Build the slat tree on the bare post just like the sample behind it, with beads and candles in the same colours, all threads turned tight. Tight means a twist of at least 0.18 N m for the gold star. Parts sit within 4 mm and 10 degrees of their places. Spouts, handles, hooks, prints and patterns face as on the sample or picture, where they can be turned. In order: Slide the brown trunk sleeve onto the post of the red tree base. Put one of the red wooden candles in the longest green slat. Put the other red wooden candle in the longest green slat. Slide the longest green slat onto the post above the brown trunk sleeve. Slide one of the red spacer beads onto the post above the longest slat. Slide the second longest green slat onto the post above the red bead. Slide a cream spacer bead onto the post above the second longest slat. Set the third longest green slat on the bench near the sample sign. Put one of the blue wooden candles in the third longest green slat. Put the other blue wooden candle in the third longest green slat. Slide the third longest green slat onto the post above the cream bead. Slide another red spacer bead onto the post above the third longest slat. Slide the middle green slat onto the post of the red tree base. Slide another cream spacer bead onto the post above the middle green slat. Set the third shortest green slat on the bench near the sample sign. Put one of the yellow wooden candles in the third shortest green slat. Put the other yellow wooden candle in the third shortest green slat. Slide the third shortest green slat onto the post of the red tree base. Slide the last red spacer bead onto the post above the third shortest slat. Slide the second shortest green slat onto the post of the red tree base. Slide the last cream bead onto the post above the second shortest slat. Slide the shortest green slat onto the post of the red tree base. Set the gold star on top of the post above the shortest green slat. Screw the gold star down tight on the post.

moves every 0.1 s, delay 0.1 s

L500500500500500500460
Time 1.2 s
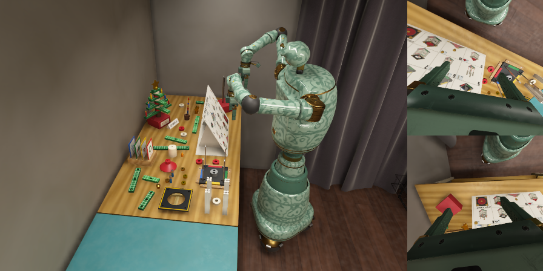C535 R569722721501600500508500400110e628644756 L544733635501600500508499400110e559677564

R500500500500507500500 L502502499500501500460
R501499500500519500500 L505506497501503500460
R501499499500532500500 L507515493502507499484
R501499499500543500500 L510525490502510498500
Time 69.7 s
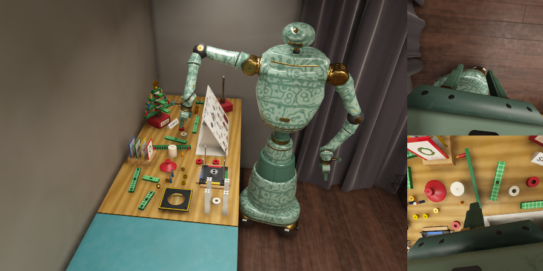C535 R464757637474597499498500600012e495650682 L710852630519598500475505403054e728731630

R483520500500500503500
R474530501500500504500
R468537501500500506500
R465540501500500507500
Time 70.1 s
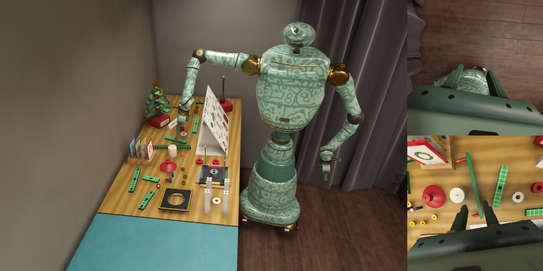C535 R455767637470595500498500600034e493665682 L710852630519598500475505403054e728731630

R467537500500500507500
R472532500499500506500
R479524500499500505500
R485517500500500504500
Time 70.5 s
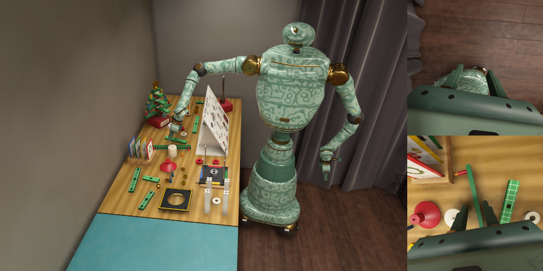C535 R443782637462593499498500600034e495684680 L710852630519598500475505403054e728731630

R491509500
R496503500
hold
hold
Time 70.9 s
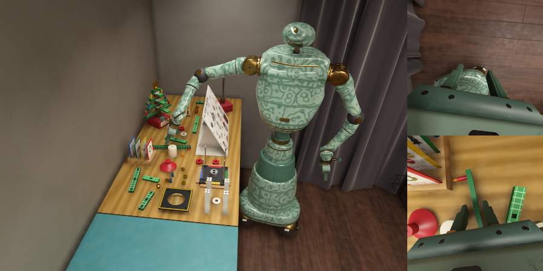C535 R439785636460591499498500600034e496687679 L710852630519598500475505403054e728731630

hold
R500501500
R500505500
R501510500
R501515500
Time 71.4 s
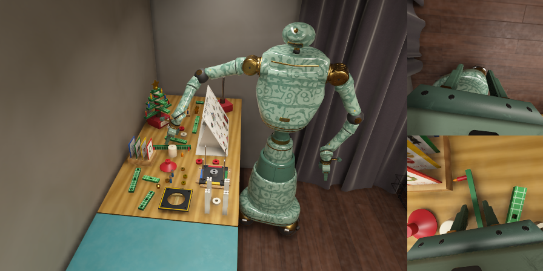C535 R439786636460591499498500600034e496688679 L710852630519598500475505403054e728731630

R501517500500499500500
R501514500
R501510500
R501506500
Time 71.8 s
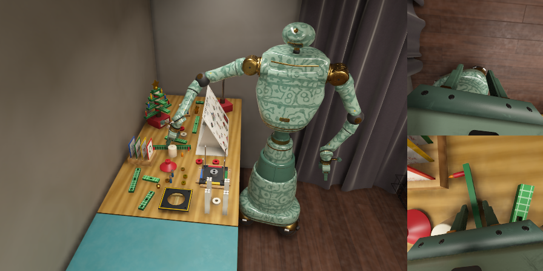C535 R440793636460592499497500600034e498695677 L710852630519598500475505403054e728731630

R500502500
hold
R500499500500500500466
hold
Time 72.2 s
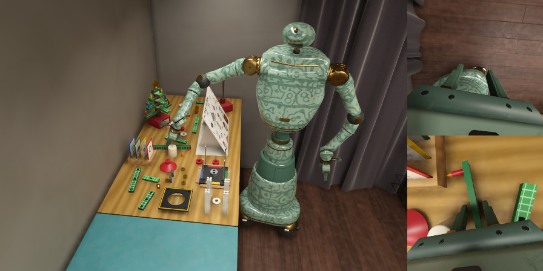C535 R440794636460591499497500600034e499696676 L710852630519598500475505403054e728731630

hold
hold
hold
R495499501
R490498502
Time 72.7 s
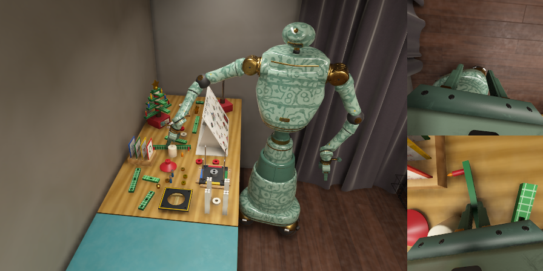C535 R439794636460591499497500600013e499696676 L710852630519598500475505403054e728731630

R487498503
R487498503
R488499503
R489500502
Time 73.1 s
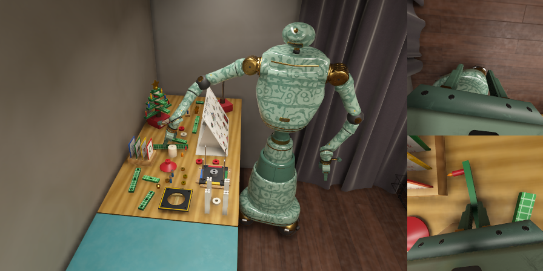C535 R434794637460592499497500600013e499698674 L710852630519598500475505403054e728731630

R489501502
R491501502
R495500502
R499500501500500500510
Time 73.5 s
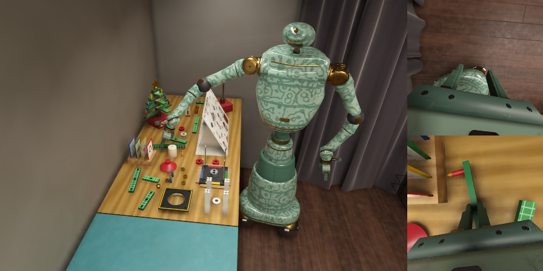C535 R430794638460591499497500600013e500700671 L710852630519598500475505403054e728731630

R500500500
R500500500500500500538
hold
hold
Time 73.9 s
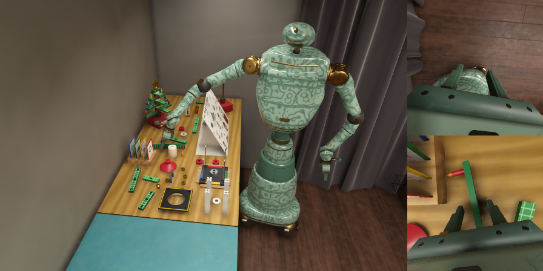C535 R430794638460591499497500600060e500700671 L710852630519598500475505403054e728731630

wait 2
R500498505
R500497509
R500497511
R500498511
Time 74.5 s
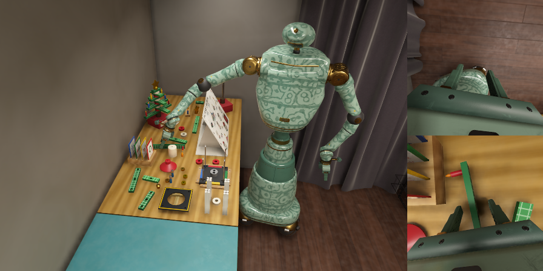C535 R430794641460591499497500600060e500699674 L710852630519598500475505403054e728731630

R500499509
R500498507
R500497506
R500497506
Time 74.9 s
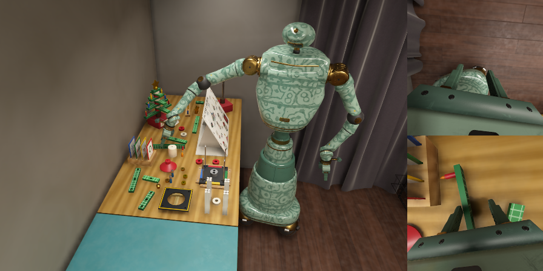C535 R430793644460591499497500600060e499697676 L710852630519598500475505403054e728731630

R500497506
R500497506
R500497505
R500498506
